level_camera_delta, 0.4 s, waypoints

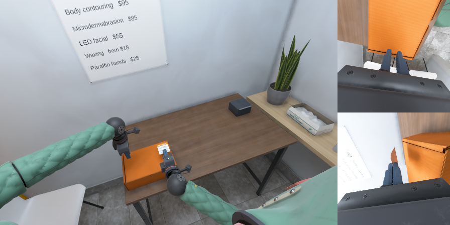R -103 704 521, -28 17 94, 5 99 -16, 0. L -295 680 504, 0 100 0, 29 0 -96, 14. Base. Camera 856, -7 64 77, 99 12 0

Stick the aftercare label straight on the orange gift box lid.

R425510470500500500502 L501500500502500500500 B500500499
